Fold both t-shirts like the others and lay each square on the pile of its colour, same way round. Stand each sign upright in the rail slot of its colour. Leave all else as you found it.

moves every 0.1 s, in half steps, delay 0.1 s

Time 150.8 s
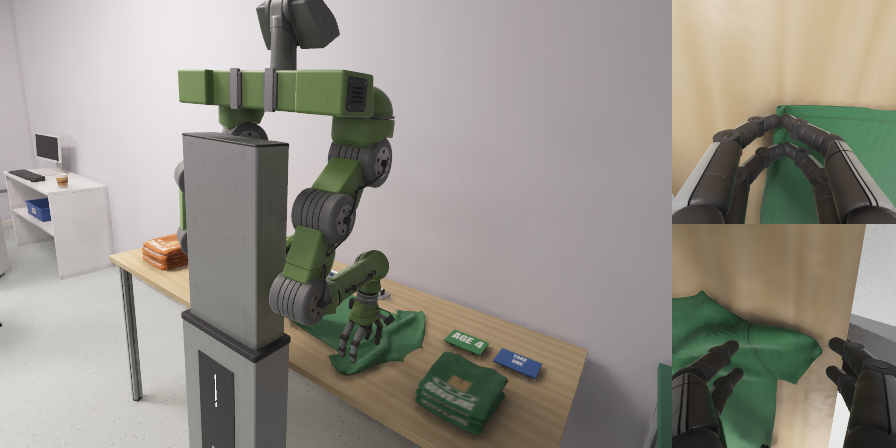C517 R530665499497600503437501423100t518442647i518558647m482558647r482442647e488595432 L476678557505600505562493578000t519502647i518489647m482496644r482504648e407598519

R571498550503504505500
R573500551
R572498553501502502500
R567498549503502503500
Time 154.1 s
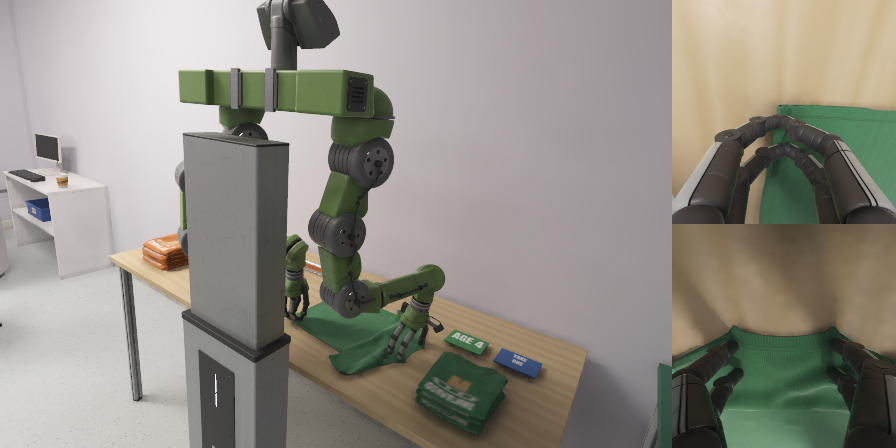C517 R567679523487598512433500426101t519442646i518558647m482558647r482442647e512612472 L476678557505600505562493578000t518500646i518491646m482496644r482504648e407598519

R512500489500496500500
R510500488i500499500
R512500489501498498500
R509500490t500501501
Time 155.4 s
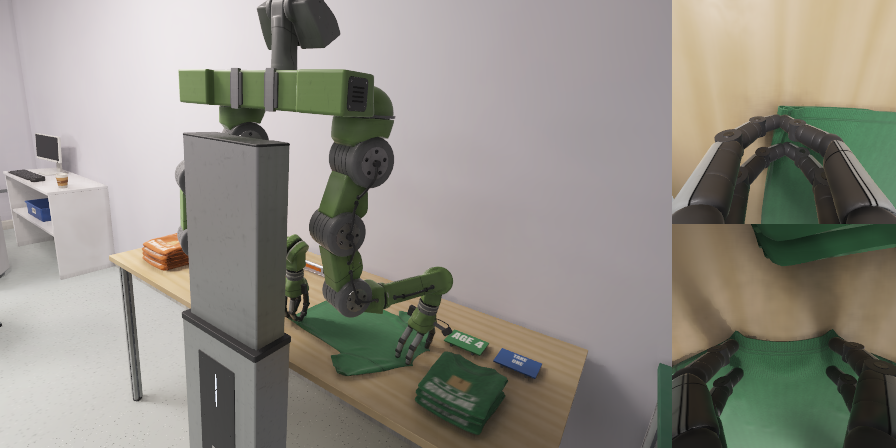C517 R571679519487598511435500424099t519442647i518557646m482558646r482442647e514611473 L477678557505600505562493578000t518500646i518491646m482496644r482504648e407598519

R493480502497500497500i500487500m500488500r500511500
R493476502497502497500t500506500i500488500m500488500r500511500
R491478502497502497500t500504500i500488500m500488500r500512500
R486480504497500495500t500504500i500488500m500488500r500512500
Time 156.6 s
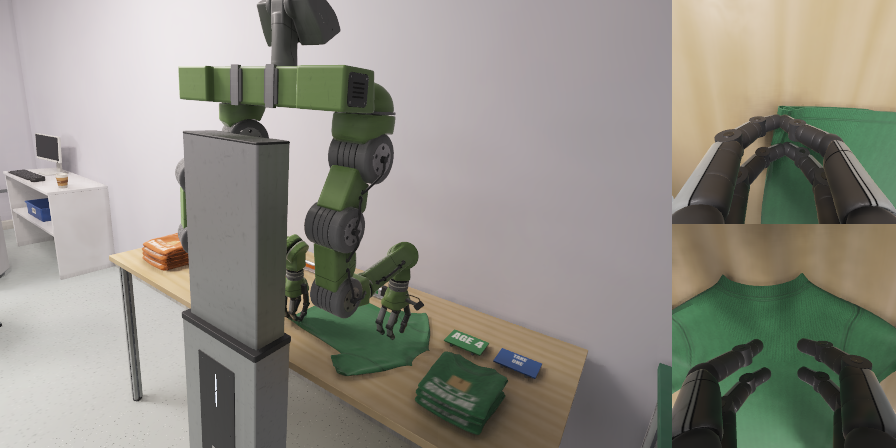C517 R552667525499600502434501425034t519471646i518521645m482522645r482478645e507608463 L476678557505600505562493578000t518500646i518491646m482496644r482504648e407597519

R446500484r500496501
R446502471
R442502462499500502500
R440504455
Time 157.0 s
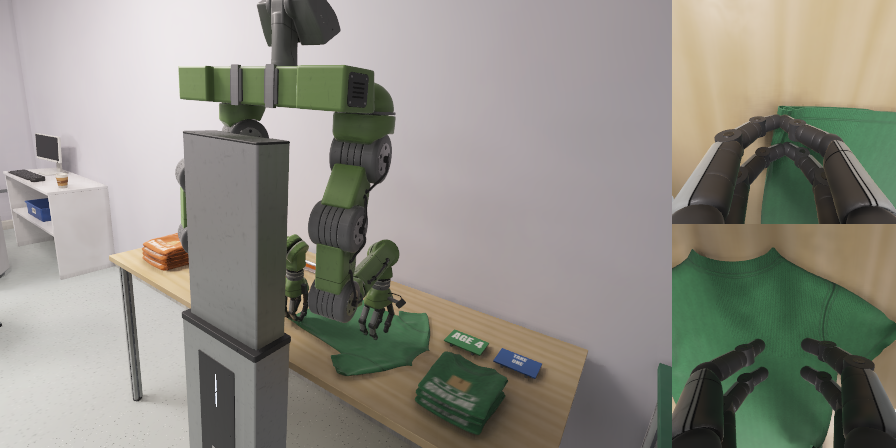C517 R540667523501600500434501425039t519472647i518527647m482527647r482473647e505606454 L477678557505600505562493578000t518500646i518491646m482496644r482504648e407597519

R442506449
R448506449
R454506451
R464506454
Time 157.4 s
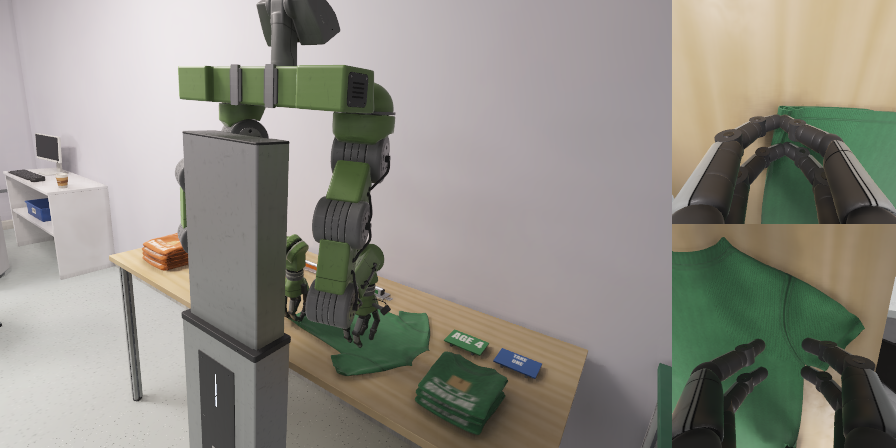C517 R528668513501600500434500425040t519472647i518528647m482528647r482472647e505601439 L476678557505600505562493578000t518500646i518491646m482496644r482504648e407597519

R469508455
R476510455
R480512456
R485510460
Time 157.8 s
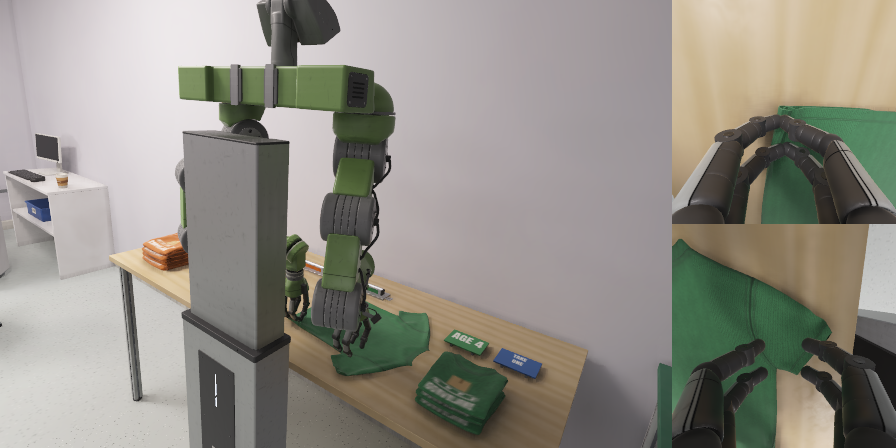C517 R521669503500600500434500425040t519472647i518528647m482528647r482472647e507596428 L476678557505600505562493578000t518500646i518491646m482496644r482504648e407597519

R488510463
R491510466
R492510471
R495506482
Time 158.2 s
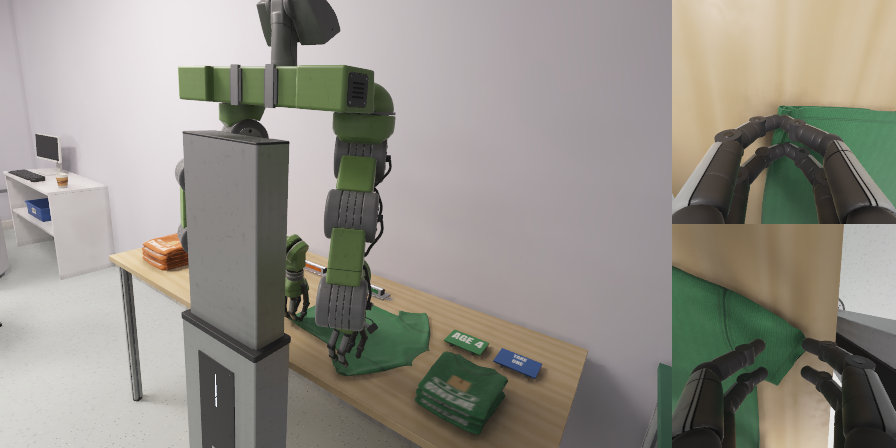C517 R518672495500600500434500425040t519472647i518528647m482528647r482472647e508591421 L476678557505600505562493578000t518500646i518491646m482496644r482504648e407597519

hold
hold
hold
R493506504e524494503 Le503490503
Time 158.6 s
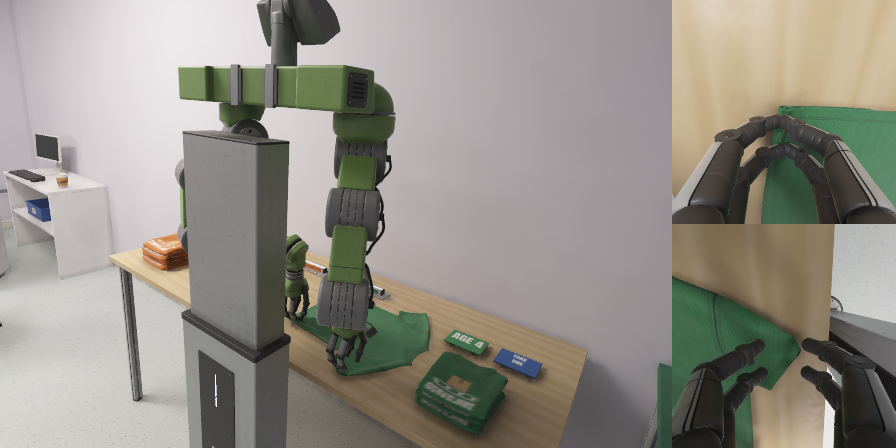C517 R518672492500600500434500425040t519472647i518528647m482528647r482472647e509590419 L476678557505600505562493578000t518500646i518491646m482496644r482504648e407597519

R486514506
R482518505
R484520504
R489520503
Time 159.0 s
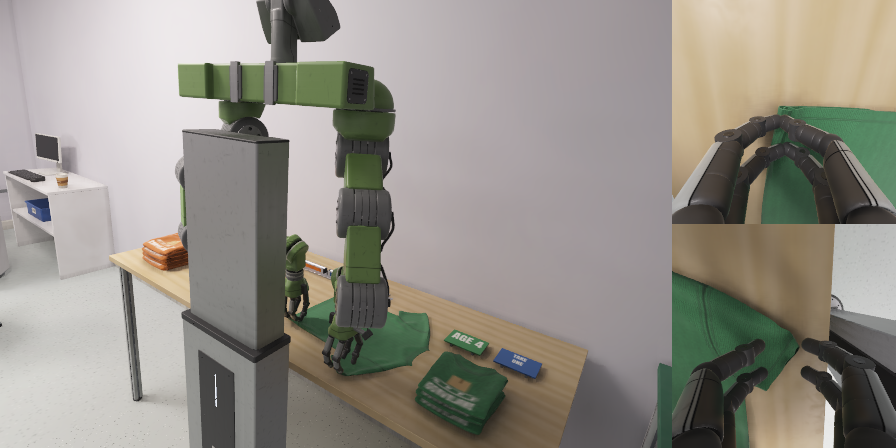C517 R515675493500600500434500425040t519472647i518528647m482528647r482472647e517590420 L476678557505600505562493578000t518500646i518491646m482496644r482504648e408596520

R495522503
R498518501
R498514499
hold
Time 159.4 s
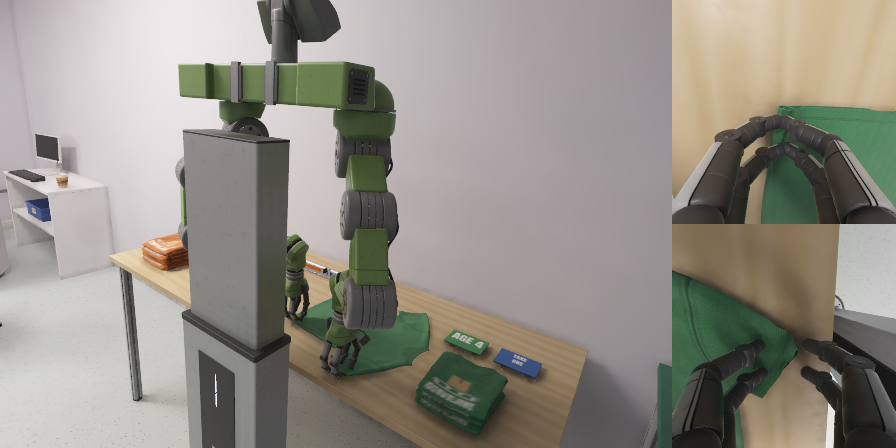C517 R514680493500600500434500425040t519472647i518528647m482528647r482472647e521591421 L477678557505600505562493578000t518500646i518491646m482496644r482504648e407596520

hold
hold
R501504502t500506500i500495500m500495500r500505500
R503506503
R503506503t500506500i500495500m500495500
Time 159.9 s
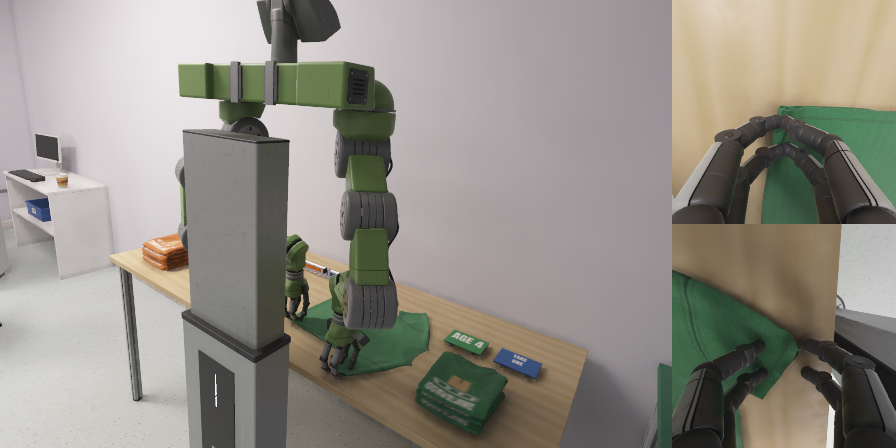C517 R514680494500600500434501425038t519473647i518527647m482527647r482474646e521591422 L477678557505600505562493578000t518500646i518491646m482496644r482504648e407596520

R501506502t500505500i500495500m500495500r500504500
R501504502t500505500i500495500m500495500r500504501
R504504501t500505500i500495500m500495500r500504501
R504506501t500505500i500495500m500494500r500504500
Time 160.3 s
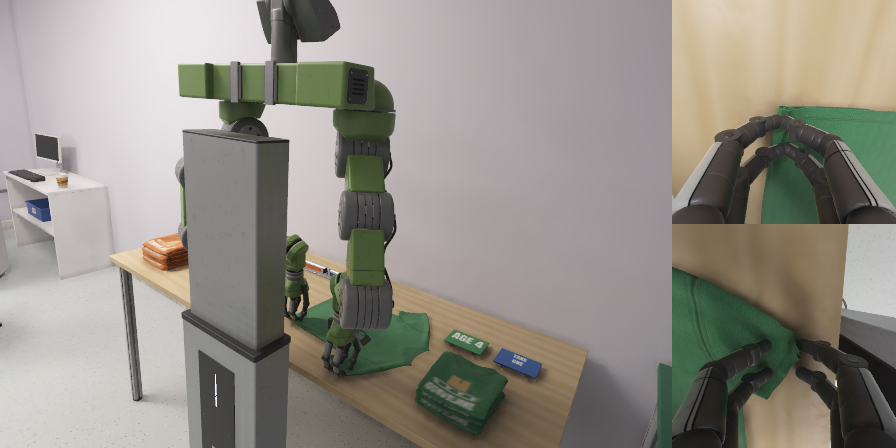C517 R515680495501600501434501425025t519480647i518521647m482520647r482479646e519592422 L476678557505600505562493578000t518500646i518491646m482496644r482504648e407596520

R504506501t500505500i500495500m500495500r500505500
R502504501t500505500i500495500m500494500r500504500
R502504501t500505500i500495500m500494500r500504501
R504506501t500505500i500494500m500494500r500504500
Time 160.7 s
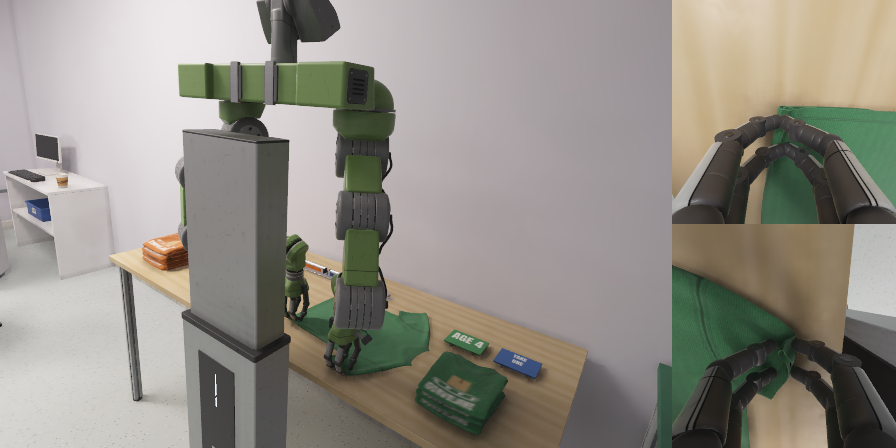C517 R516680496500600501434501425013t519486646i518515647m482514647r482484646e516592423 L476678557505600505562493578000t518500646i518491646m482496644r482504648e407596520

R504506501t500504500i500494499m500494499r500504500
R504504501t500504501i500494500m500494500r500504501
R502504501t500504501i500494500m500495500r500504501
Rt500505500m500495500r500504500
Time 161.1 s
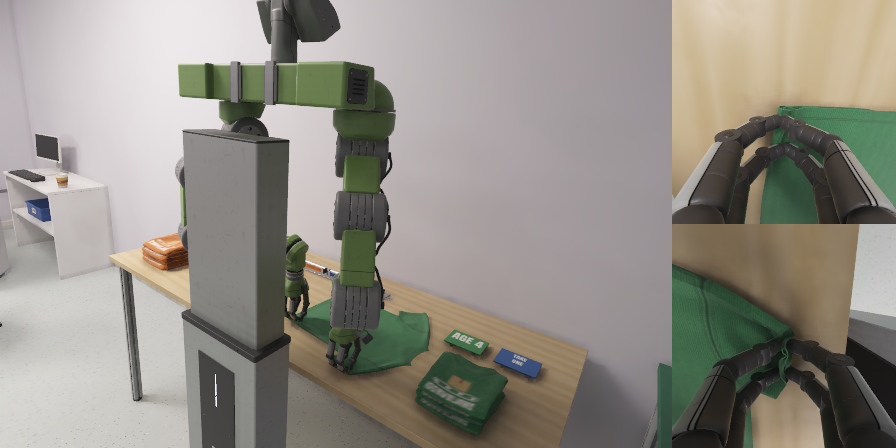C517 R516680497500600501434501425002t519491646i518510647m482508647r482489646e514593423 L476678557505600505562493578000t518500646i518491646m482496644r482504648e407596520

R501506498t500501500i500493499m500494500r500505500
Ri500496498m500493499r500506499
Rm500496498
Rt499508497i500488495m500489495r500510496
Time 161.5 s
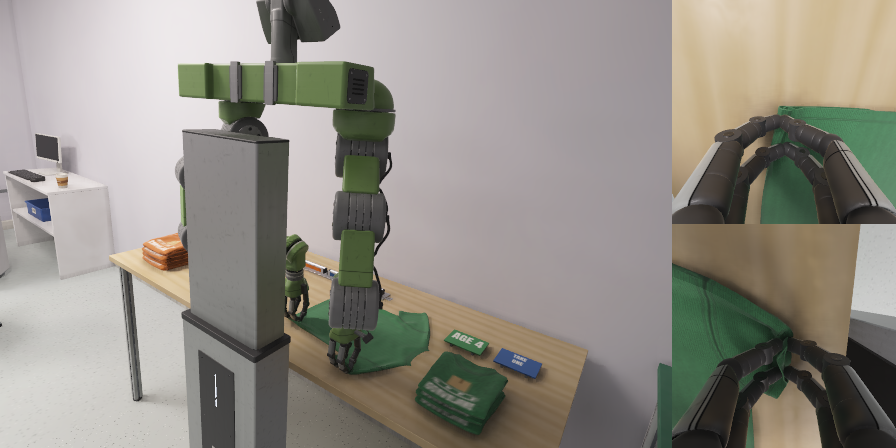C517 R516680497500600500434501425001t519492648i518509648m482506648r482491648e514593424 L476678557505600505562493578000t518500646i518491646m482496644r482504648e407596520

Rt499517492i500475487m500475486r500523488
Rt499525485i500463476m500463475r500534478
Rt500527483i500461473m500461472r500536475
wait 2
Ri500461474r500535477
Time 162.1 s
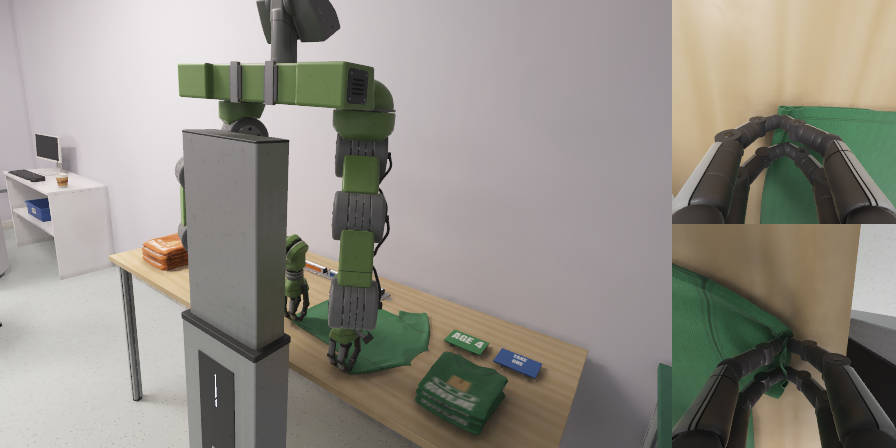C517 R516680497500600500434500425000t519493647i518508647m482505648r482493645e514593424 L476678557505600505562493578000t518500646i518491646m482496644r482504648e407596520

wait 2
R501504498
R502498499500500500500 L502498501
R502490499 L501496502499502502500
R503480503 L501494502
R505474506501500498500 L503492503498502501500
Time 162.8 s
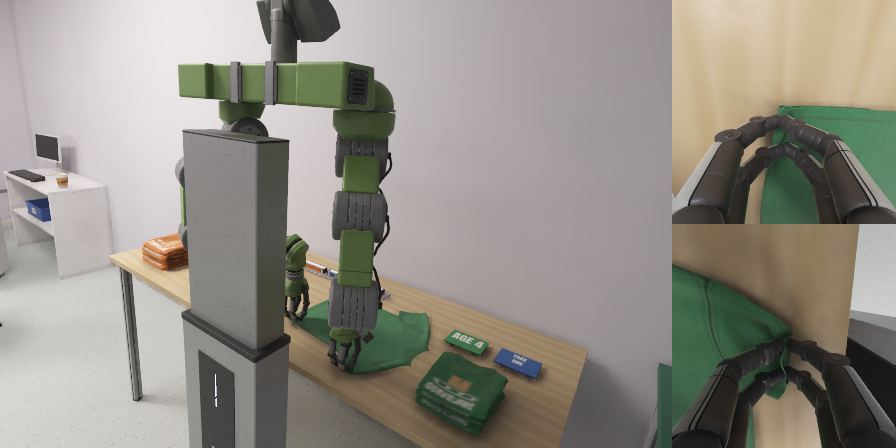C517 R517679497501600500434501425000t519493647i518508647m482505648r482494645e514593423 L477677557505600505562493578000t518500646i518491646m482496644r482504648e408596520

R506470508 L503492505
R509470511502500499500 L505490506498504501500t500476484r500462472
R511468514 L505490506
R513468514 L505490506499502502500
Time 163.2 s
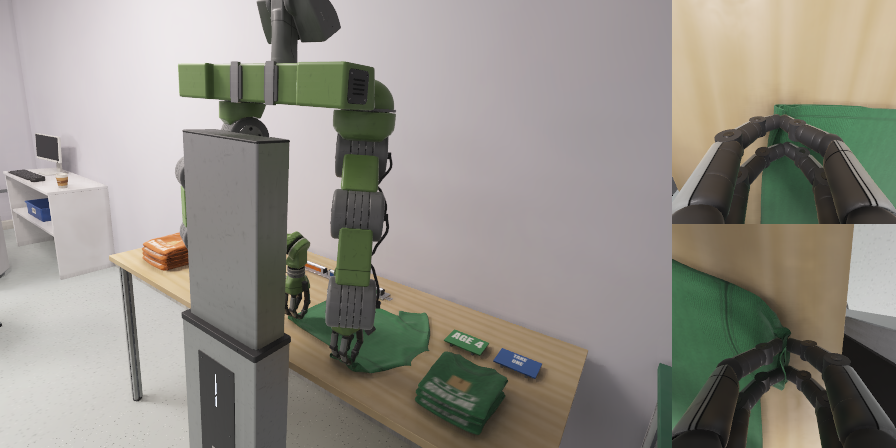C517 R518673498501600501434502425000t519493647i518508647m482505648r482494645e512592423 L477676558504600504564495577000t518500646i518491646m482496644r482504648e409596520

R514470517501500498500 L505490506499502502500
R514472517 L506490508
R514474517501500498500 L506492508499502502500t500495496i500514494m500509496r500486491
R513478514 L505492506t500498497i500510496m500506498r500490494
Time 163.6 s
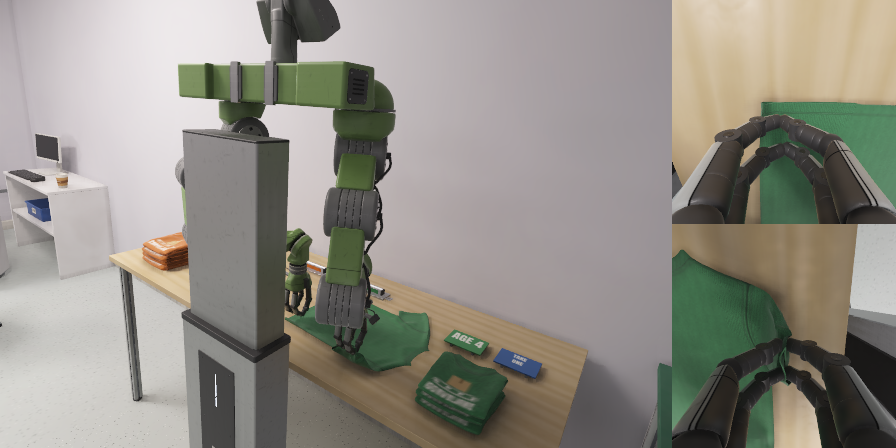C517 R521667501502600502434503425000t519493647i518508647m482505648r482494645e508592425 L478673559503600503565496576000t518500646i518491646m482496644r482504648e411596520

L501496502498502499500t500498497i500508496m500504498r500491494
R501496502 Lt500497497i500507496m500504497r500491494
L500500500t500500499i500502499m500499500r500495497
Lm500499500r500496497
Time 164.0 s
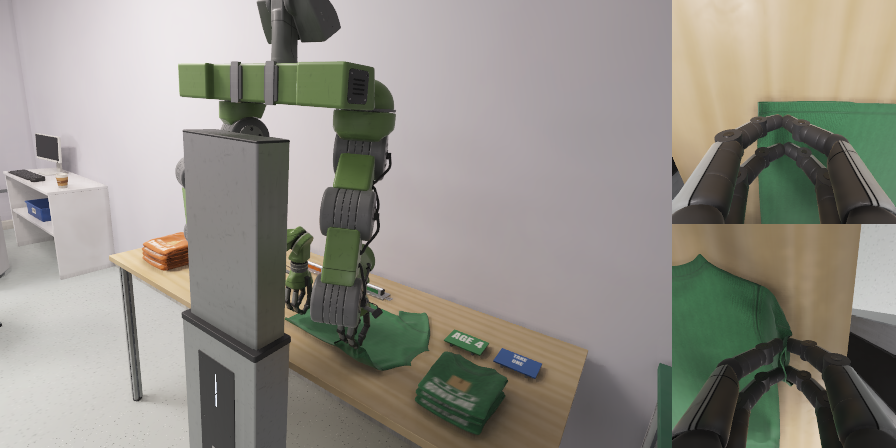C517 R522664503503600502434503425000t519493647i518508647m482505648r482494645e506593427 L479672560503600502566496575000t518504646i518492646m482495644r482506647e412596520

hold
L500500500t500500499i500500499m500499500r500499499
L498500499t500510501i500491501m500491501r500510501
L497502497499500502500t500521501i500481501m500480501r500522501
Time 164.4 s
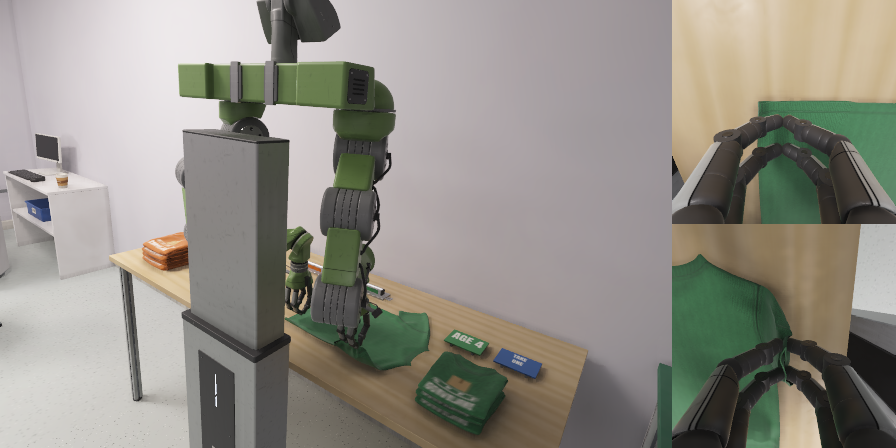C517 R522664503503600502434503425000t519493647i518508647m482505648r482494645e507593427 L479672560503600502566496575000t518506645i518491645m482491645r482506646e412596520

L495502496t500525501i500478501m500478501r500526501
L495502496t500517500r500519500
L495504496i500492500r500509500
L495506496498500501500m500498500
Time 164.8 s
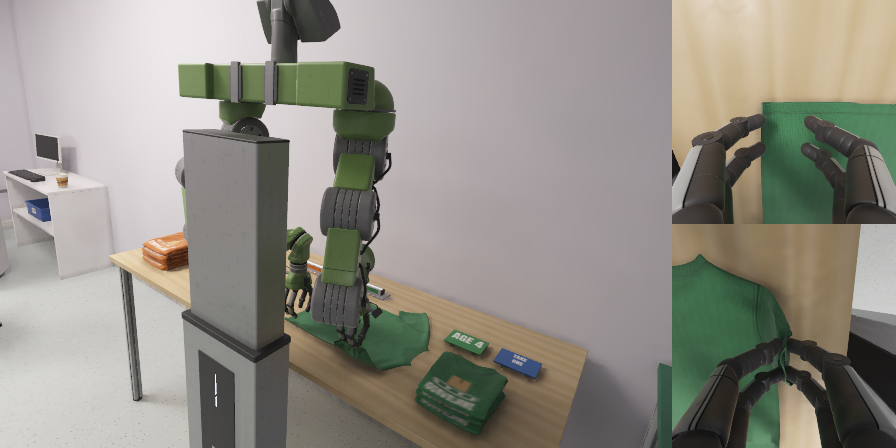C517 R522664503503600502434503425000t519493647i518508647m482505648r482494645e507593427 L478673559502600502566497575045t518531647i518470647m482470646r482530647e411596520

L493506496t500499500
L494506498t500499500i500501500
L496508499499500502500
L496508499r500499500
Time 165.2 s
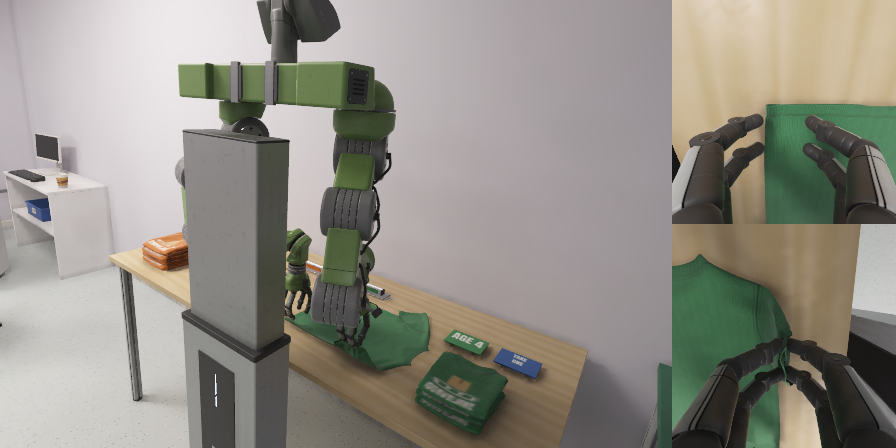C517 R522664503503600502434503425000t519493647i518508647m482505648r482494645e507593427 L476674558501600501566498575046t518531647i518469647m482469646r482531647e411596519

L499508498498500501500m500501500
L498508499
L500510500
L500510500
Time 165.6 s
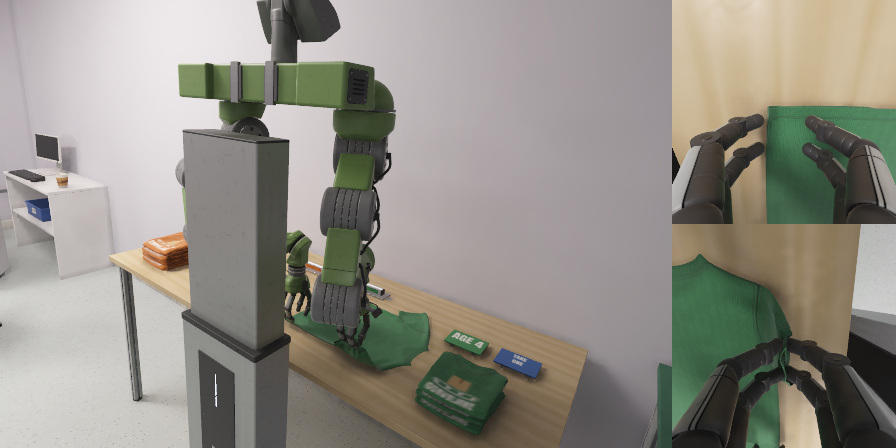C517 R522664503503600502434503425000t519493647i518508647m482505648r482494645e507593427 L476676558500600500566500575045t518531647i518470647m482469646r482530647e411596520

L500512500
L500512500
L500512500
L500510500
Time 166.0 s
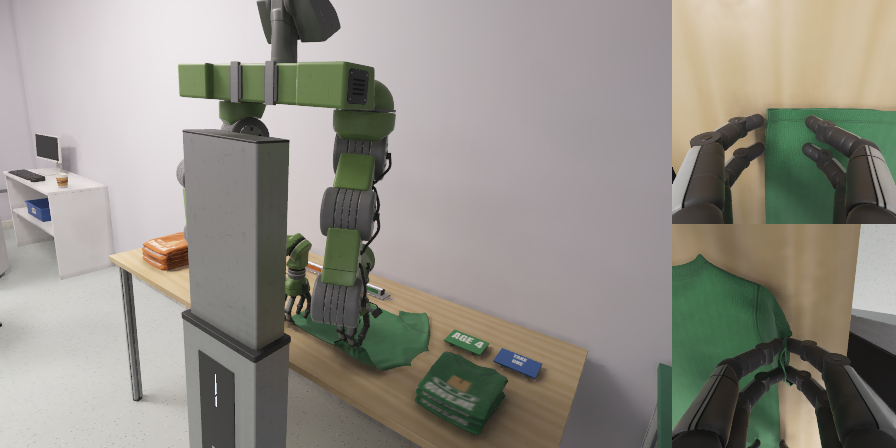C517 R522664503503600502434503425000t519493647i518508647m482505648r482494645e507593427 L476679558500600500566500575045t518531647i518470647m482470646r482530647e412597520

L500510500
L499508502
hold
L500502500
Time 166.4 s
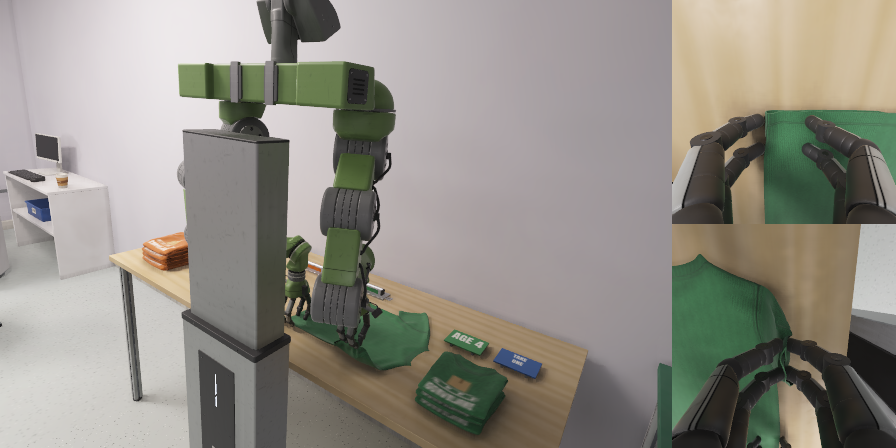C517 R522664503503600502434503425000t519493647i518508647m482505648r482494645e507593427 L476680558501600500566500575045t518530646i518470647m482470646r482530647e412597520

Lt500499500
hold
Lt500498500i500502500m500501500r500498500
L499504502t500495500i500505500m500505500r500495500
L501506502r500495500
L501506502t500495500i500505500m500505500r500495500
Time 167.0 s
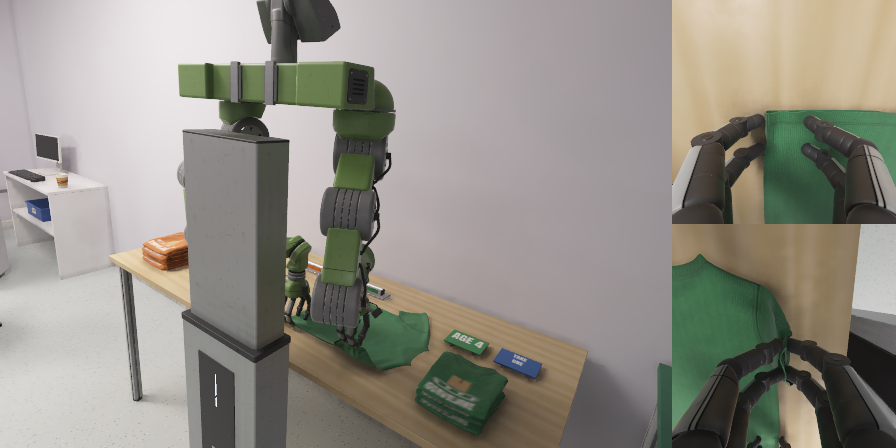C517 R522664503503600502434503425000t519493647i518508647m482505648r482494645e507593427 L476680558501600500566499575041t518528646i518471647m482471646r482528647e412597520

L499504502t500495500i500505500m500505500r500495500
L499504502i500505500m500505500r500495500
L501504502t500495500i500505500m500505500r500495500
L501504502t500495500i500505500m500505500r500496500
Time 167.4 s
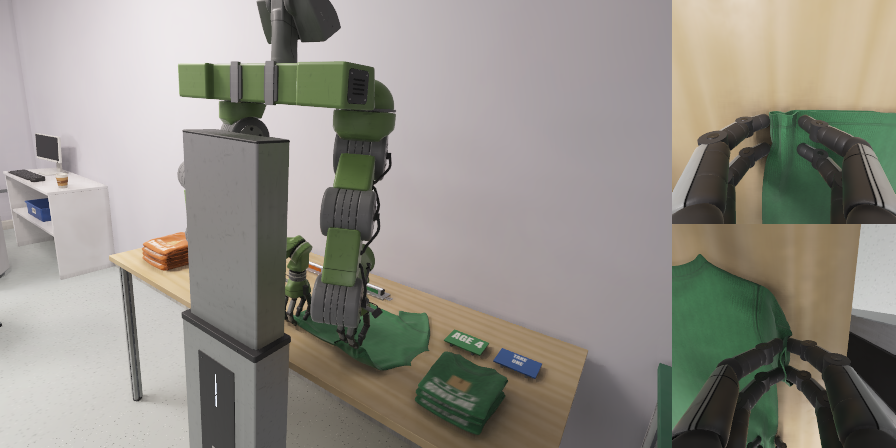C517 R522664503503600502434503425000t519493647i518508647m482505648r482494645e507593427 L477680559501600500566499575029t518522646i518477647m482477646r482523646e413598520

L501504502i500505500m500505500r500496500
L501504502t500496500i500505500m500505500r500496500
L501504502t500496500i500505500m500505500r500496500
L501504504t500496500i500505500m500505500r500496500
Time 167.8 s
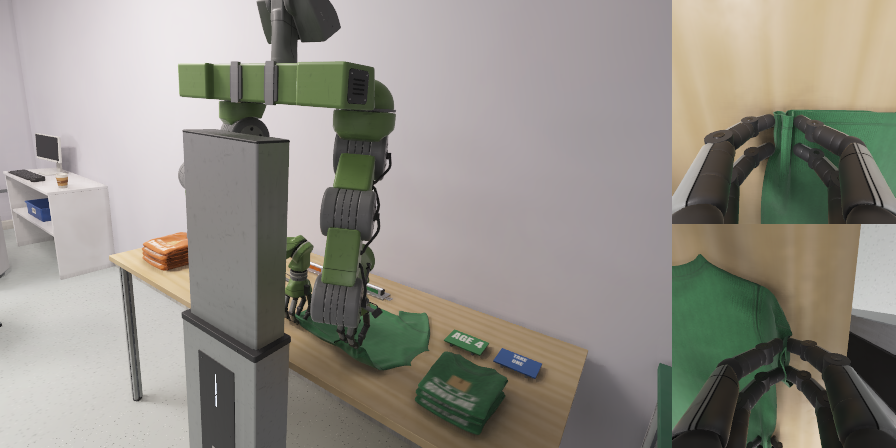C517 R522664503503600502434503425000t519493647i518508647m482505648r482494645e507593427 L478680560501600500566499575018t518517646i518483647m482483646r482518646e414598521

Lt500496500i500505500m500505500r500496500
L501504502t500496501i500505500m500505500r500496501
L501504504t500496501i500506500m500505500r500496501
L501506504t500496500i500506499m500505500r500496500
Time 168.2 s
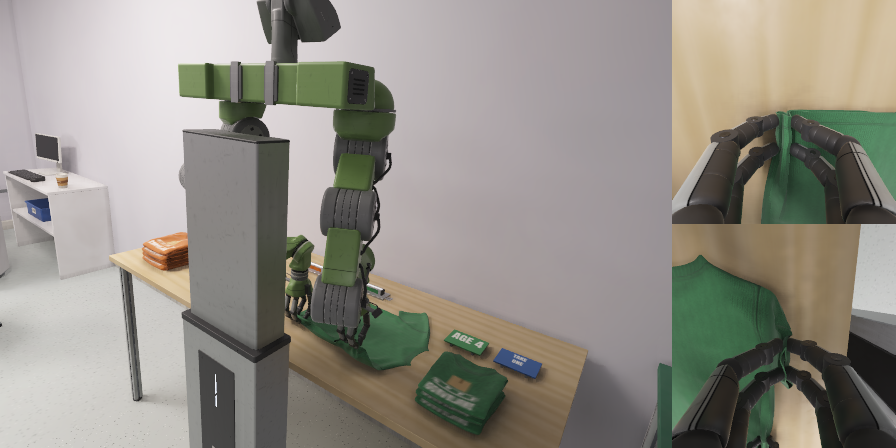C517 R522664503503600502434503425000t519493647i518508647m482505648r482494645e507593427 L479680560501600500566499575009t518513646i518488647m482487647r482514646e415598521

L501506502t500495500i500507499m500506500r500495500
L499506502t500495500i500507499m500507499r500495500
Lt501500500i500508499m500507499r500495500
Lt500501500i500503499m500508499r500494500
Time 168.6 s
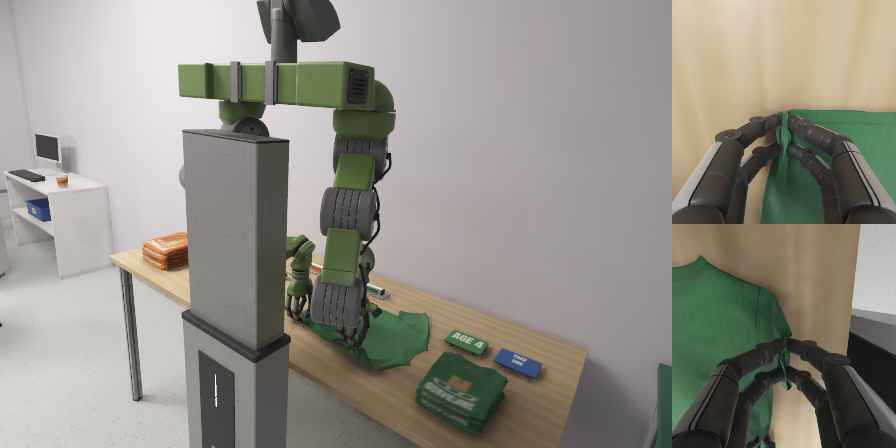C517 R522664503503600502434504425000t519493647i518508647m482505648r482494645e507593427 L479680561501600500566499575003t518509647i518489648m482490648r482511647e416599521

Lt500498499i500505498m500504498r500498499
Lt500489495i500516492m500515492r500486493
Lt500479490i500529483m500528483r500473485
Lt500473484i500539473m500538474r500463476
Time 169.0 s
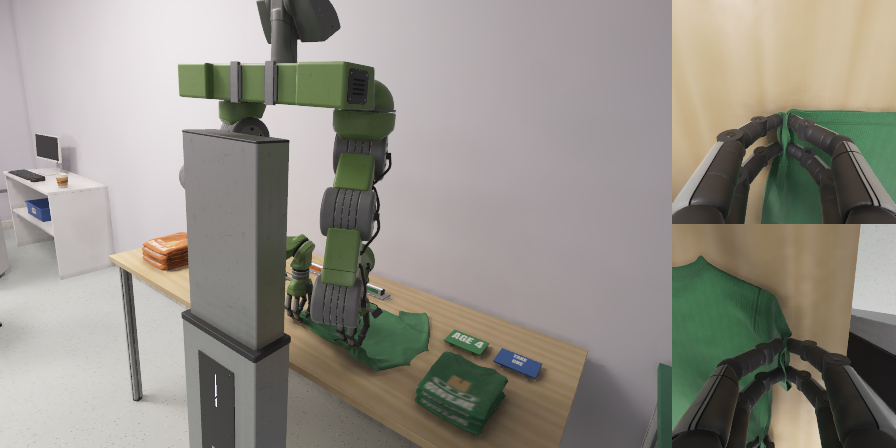C517 R522664503503600502434504425000t519493647i518508647m482505648r482494645e507593427 L479680561501600500566499575002t518509647i518491648m482492648r482510647e416599521

Li500538474
hold
Lm500537475
R501498502 L498504499
R505494506 L498500499
R507490511 L498496499498500501500
R511486514499500502500 L499492502
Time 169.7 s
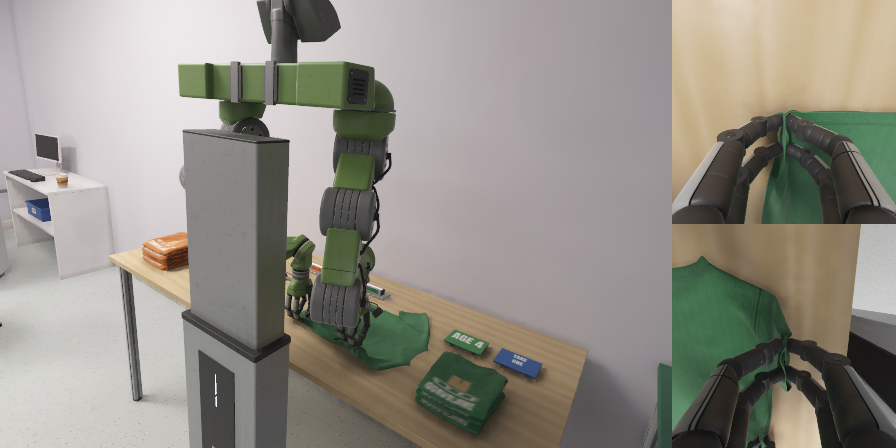C517 R523663503503600502434503425000t519493647i518508647m482505648r482494645e506593427 L479680561501600500566500575000t518508646i518491647m482492647r482509646e416599521

R513486514 L501490502499500502500
R514486517498500501500 L501488502499500504500
R515486519498500501500 L501488502497500503500
R519488520498500501500 L503488505
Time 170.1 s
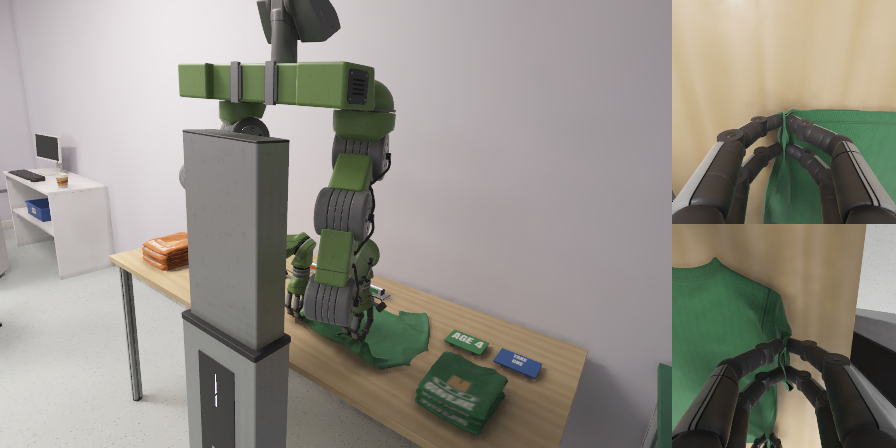C517 R525660506501600502434502425000t519493647i518508647m482505648r482494645e503595431 L479678561499600499566501575000t518508646i518491647m482492647r482509646e417598522

R520490523495500503500 L505490506497500503500
R522492525493500504500 L507490506494500505500
R523492528491500508500 L510490509491500508500
R526494531491500508500 L511492514491500510500
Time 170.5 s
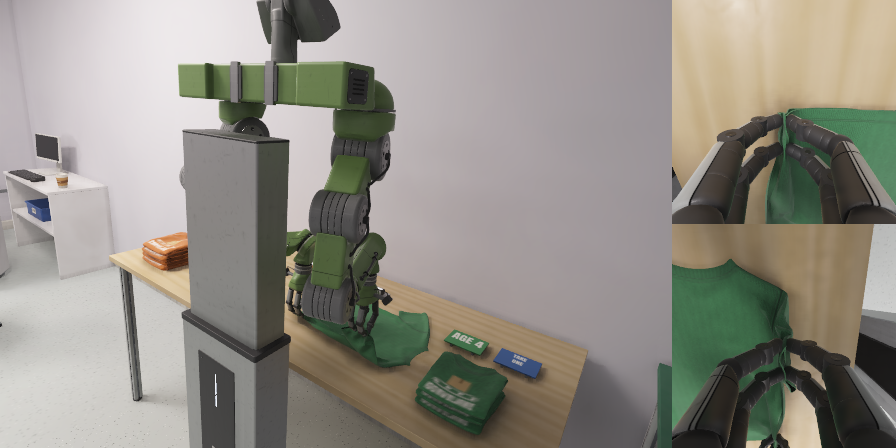C517 R529658511499600499434498425000t519493647i518508647m482505648r482494645e503598440 L480676562497600496566505575000t518508646i518491647m482492647r482509646e419598523

R528496533489500507500 L513492514489500509500
R530496534489500509500 L513494514489500507500
R530498534489500509500 L511496514489500509500
R530504534489500509500 L509500511488500511500
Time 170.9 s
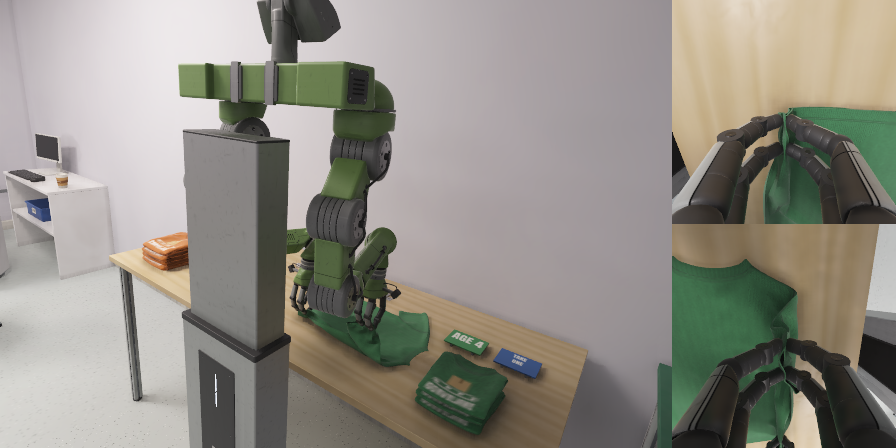C517 R535657517493599491434489425000t519493647i518508647m482505648r482494645e506602454 L482674565491599489565514574000t518508646i518491647m482492647r482509646e427599527

R528512531488500511500r500533478 L511500512488500511500
R528520531486500513500 L509502511488500511500
R528524531486500511500 L509502511488500511500
R528526531488500511500 L510504509488500511500
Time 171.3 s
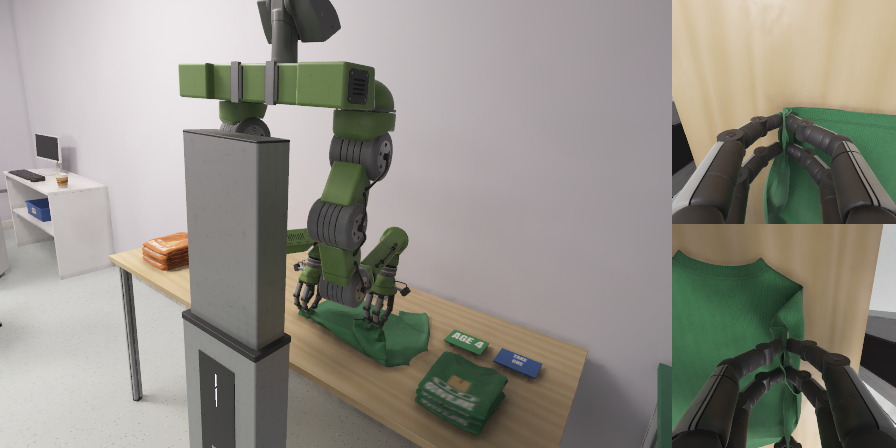C517 R541660524484597482436476427000t519493647i518508647m482505648r482494645e512603469 L484674567483597480564526573000t518508646i518491647m482492647r482509646e435600533

R525528528489500509500 L508504509489500509500
R522524525489500509500 L507502506489500507500
R520520523491500508500 L505502506491500508500
R519520520492500506500 L505502506493500508500
